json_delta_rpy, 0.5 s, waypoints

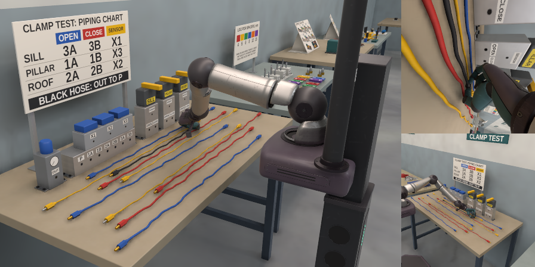R 661 -342 2, 1 -74 -67, 100 1 1, 3, tips 16 34 106, 18 61 108, 6 44 65, -9 41 58, -21 40 53. Base. Camera -234 1180 671, 46 -81 -37, -87 -50 2

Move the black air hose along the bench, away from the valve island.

{"arm": {"position": {"x": -3.7, "y": -9.9, "z": 33.9}, "rotation": {"roll": -0.9, "pitch": 0.4, "yaw": -0.6}, "grip": 0.00, "thumb": {"thumb_x": 4.0, "thumb_y": 17.5, "thumb_z": -10.5}, "index": {"index_x": 4.0, "index_y": -18.0, "index_z": -10.5}, "middle": {"middle_x": 0.0, "middle_y": 1.0, "middle_z": -2.3}, "ring": {"ring_x": -0.9, "ring_y": 2.3, "ring_z": -2.5}, "little": {"little_x": -0.1, "little_y": 1.4, "little_z": -2.0}}, "base": {"forward": -0.1, "left": 0.1, "turn_left": 0.0}}
